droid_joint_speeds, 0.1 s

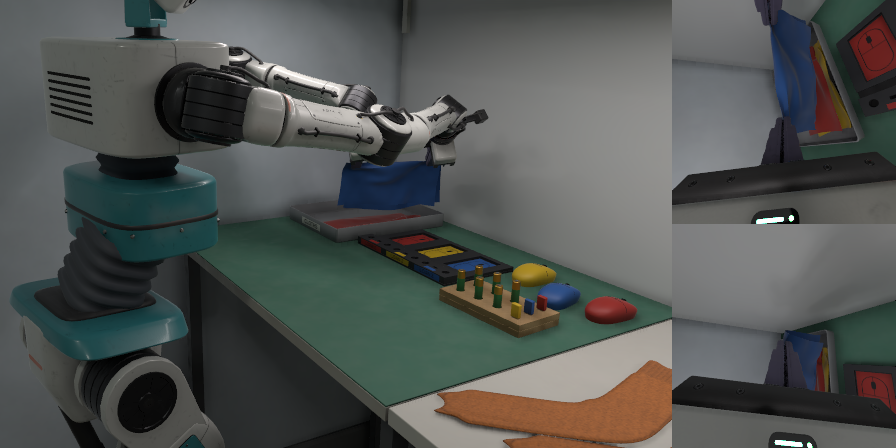R joints 77 8 -59 33 92 -44 40, 790 -17 178, 58 62 -53, -23 -49 -84, 3. L joints 94 -6 -103 66 52 -105 36, 615 66 179, 55 58 -60, -26 -56 -79, 2. Torso joints 341. Base. Camera -476 -1071 474, 65 71 -27, 74 -67 2

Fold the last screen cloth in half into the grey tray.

[0.00, 0.00, 0.00, 0.00, 0.00, 0.00, 0.01, 0.96, 0.01, -0.01, 0.00, 0.01, 0.00, -0.02, 0.01, 1.00, 0.000, 0.084, 0.007, 0.52]
